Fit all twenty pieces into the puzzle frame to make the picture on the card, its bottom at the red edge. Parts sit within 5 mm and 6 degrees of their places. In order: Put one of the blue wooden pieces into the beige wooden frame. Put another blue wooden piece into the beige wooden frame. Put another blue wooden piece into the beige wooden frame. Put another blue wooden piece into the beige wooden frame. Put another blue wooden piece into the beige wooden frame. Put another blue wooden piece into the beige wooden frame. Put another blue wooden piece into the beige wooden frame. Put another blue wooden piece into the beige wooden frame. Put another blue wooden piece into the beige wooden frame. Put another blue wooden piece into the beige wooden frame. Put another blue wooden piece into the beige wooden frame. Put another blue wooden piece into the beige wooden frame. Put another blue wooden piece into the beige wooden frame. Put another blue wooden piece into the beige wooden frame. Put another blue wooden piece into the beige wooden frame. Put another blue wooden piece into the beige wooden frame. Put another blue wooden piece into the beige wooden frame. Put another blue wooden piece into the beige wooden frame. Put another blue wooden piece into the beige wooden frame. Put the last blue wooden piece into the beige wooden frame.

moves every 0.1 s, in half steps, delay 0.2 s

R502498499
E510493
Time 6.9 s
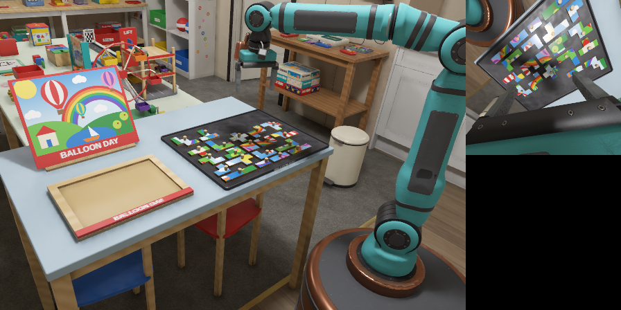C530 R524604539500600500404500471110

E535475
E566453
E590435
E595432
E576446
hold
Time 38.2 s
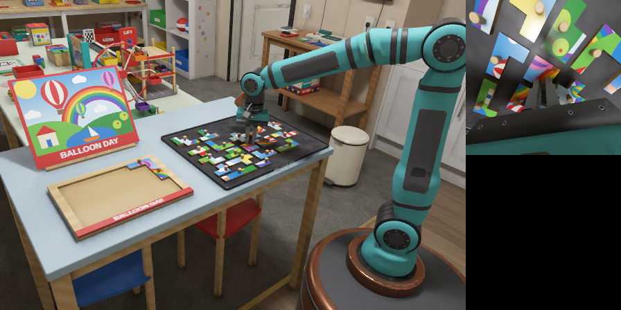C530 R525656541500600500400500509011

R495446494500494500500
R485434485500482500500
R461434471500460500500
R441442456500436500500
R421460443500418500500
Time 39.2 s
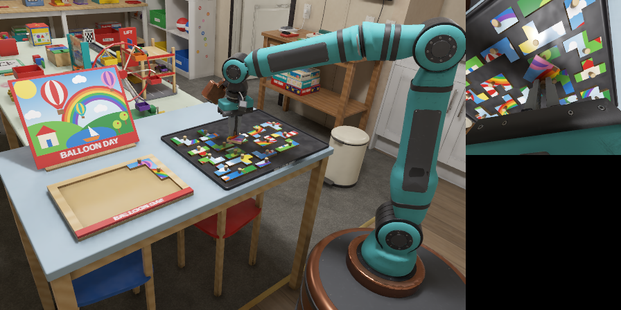C530 R507642529501600501414501450011

R404500433499398501500
R403500432497398500500
R404500432498398501500
R403498431498398501500
R404500431500400500500
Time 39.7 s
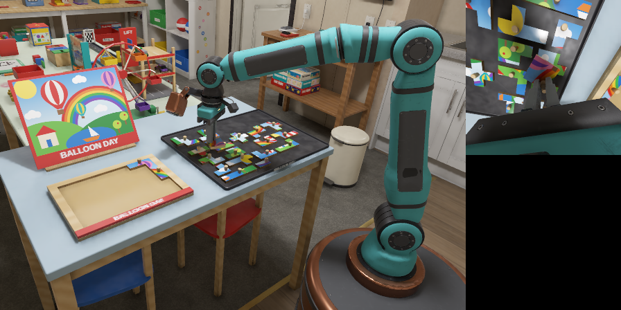C530 R488642516500600501467501406011

R404498432500400500500
R405500433500400500500
R403498431498398500500
R403498432498398499500
R403498432500398500500
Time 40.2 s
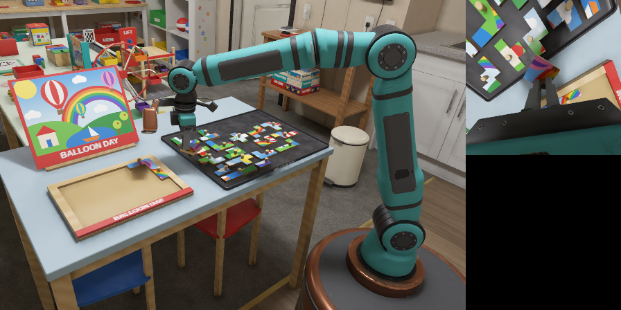C530 R469643503500600501535501406011

R405500433499398502500
R405498433499398502500
R409498434499402501500
R416500438500410500500
R435510451500430500500
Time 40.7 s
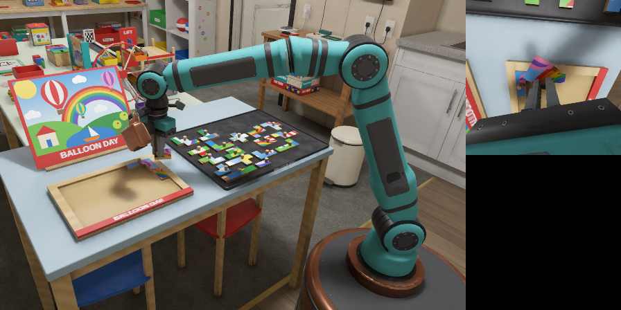C530 R449643489500600500587500451011

R455522466500452500500
R476534483500474500500
R491538493
R498534496
R502526498
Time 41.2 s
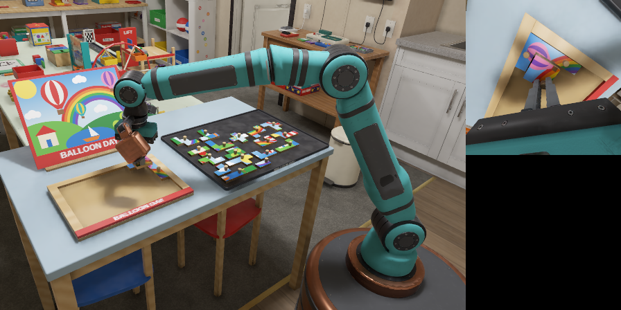C530 R438647482500600500599500489011

hold
hold
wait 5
R502502498500498500500
R502508498
R502512500
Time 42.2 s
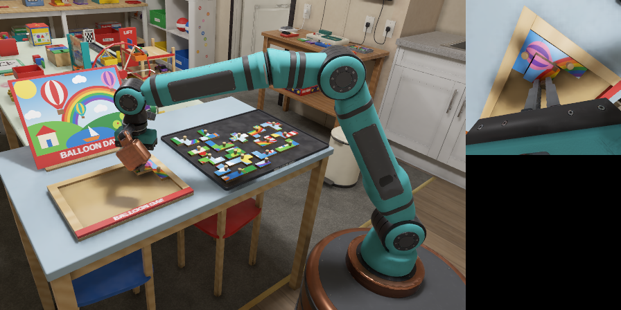C530 R438651481500600500599500490011

R502512502
R502510504
hold
R502504502
hold
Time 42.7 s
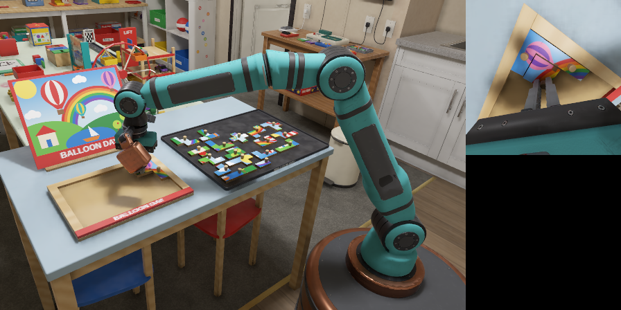C530 R438654482500600500600500491011

hold
hold
R502498500500500500510
R502498500500500500507
hold
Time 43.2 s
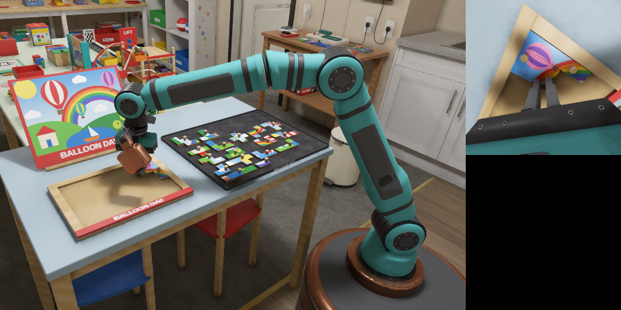C530 R438654482500600500600500491011

hold
R504492498
R504474498
R504454498
R514438501500496502500
R531436505500490500504
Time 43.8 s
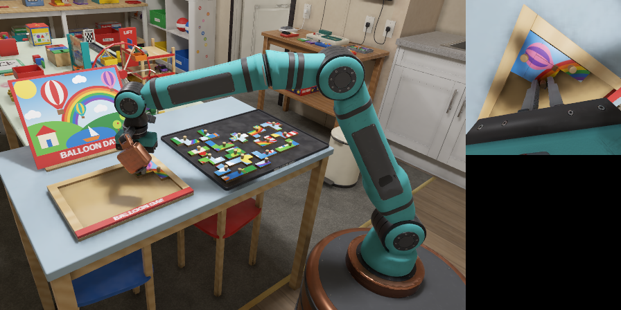C530 R438653482500600500600500491018

R567446512500478500500
R602460518500466500500
R633478523500456500500
R650492526500450500500
R659508528500448500500
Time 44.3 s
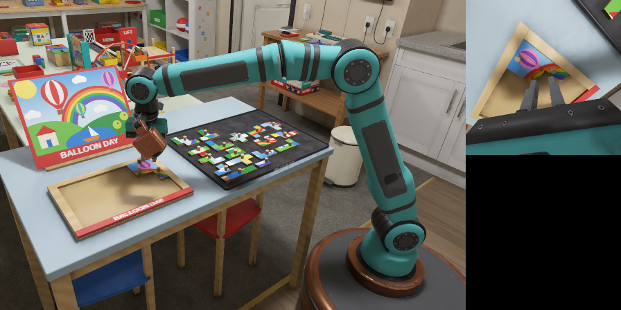C530 R448643484500600500600500503022

R662516530500446500500
R663516530500446500500
R662514530501446498500
R654514527501448498500
R643518524501452498500
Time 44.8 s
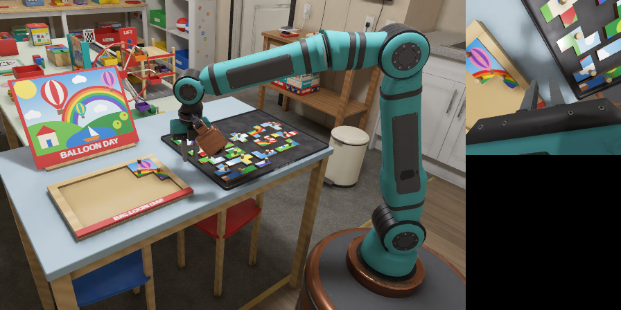C530 R479645490499600500592501538022

R613520519501464498500
R580518513501474498500
R544510507
hold
R508498499
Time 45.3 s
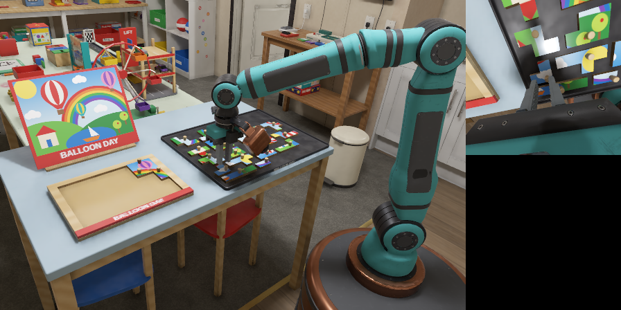C530 R502649494500600500578500562022

hold
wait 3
R501512498
R501528498
R501536498
R501532498500500500496
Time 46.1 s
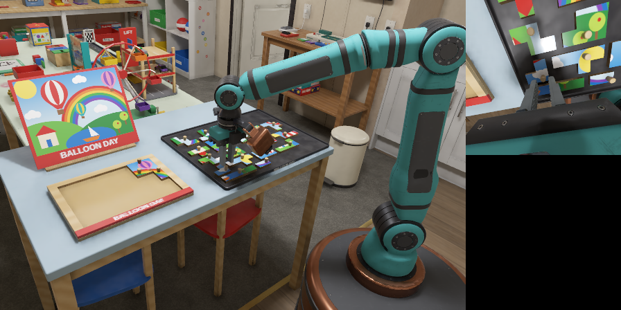C530 R504650494500600500577500563022

R501520498
R501510498
R503504500
R503500500500500500482
hold
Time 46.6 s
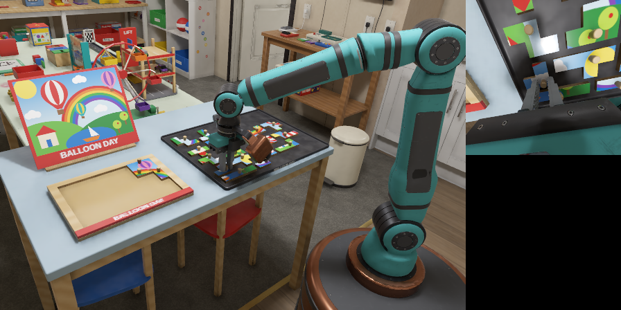C530 R504656494500600500577500563018

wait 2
R501496498
R501482498
R501466498
R494446498502508501500
R484434497502518501500
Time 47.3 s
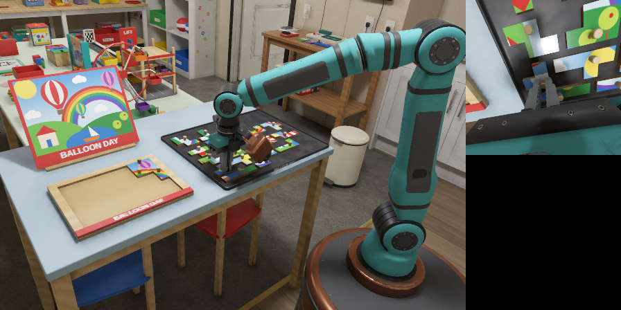C530 R504655494501600500577500563011

R464434494502542501500
R443442492499562502500
R426460488499582502500
R413478488499594502500
R408490486500600500500
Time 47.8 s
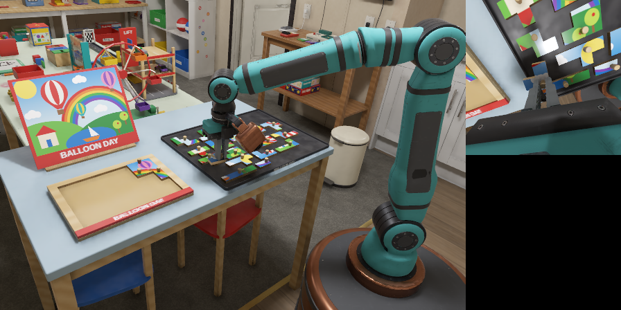C530 R498644494500600500590500544011

R407498485500600500500
R405500484500600502500
R408498485500600502500
R407498486500602502500
R406498486501602502500
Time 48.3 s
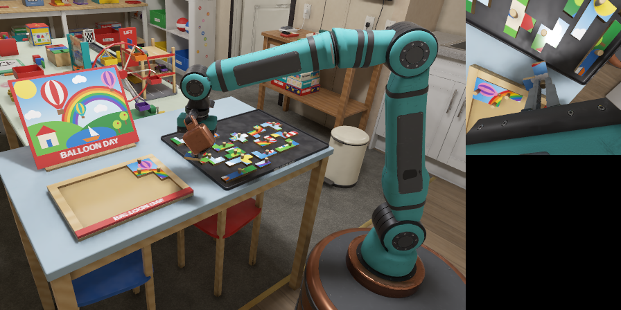C530 R479642491501600500598499478011

R406498486501602502500
R408498486501602502500
R408498485501602502500
R407498485500602503500
R407500485501602503500
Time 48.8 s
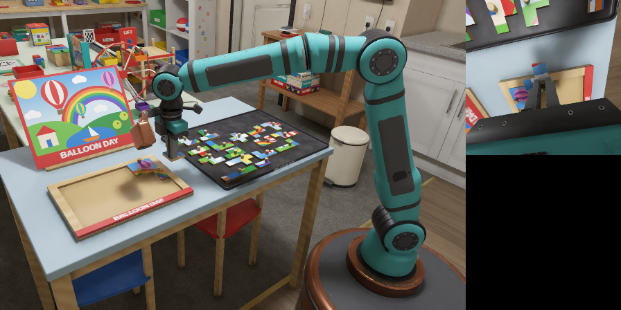C530 R460642488501600500561500420011

R407498486499602502500
R406498486499602502500
R405498485500602500500
R406498484500600500500
R408498485502600500500
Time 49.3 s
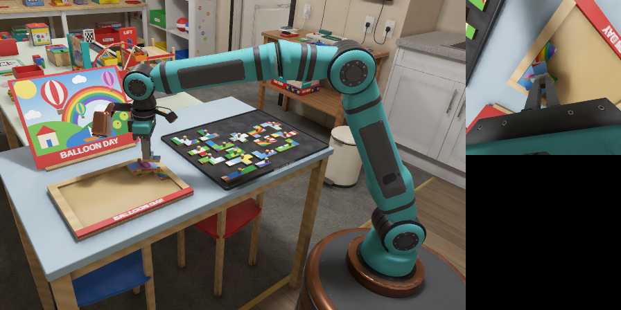C530 R441643486500600500495500400011

R411498487501596502500
R419500489501590502500
R437510491501572502500
R457522493501550502500
R476534495500528500500
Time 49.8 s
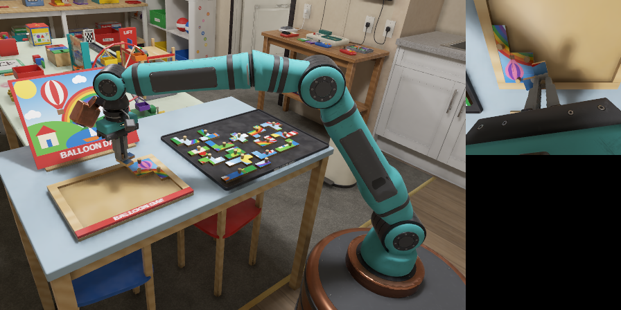C530 R423643483500600500435500424011

R491540498500512500500
R498534499
R501524498
hold
hold
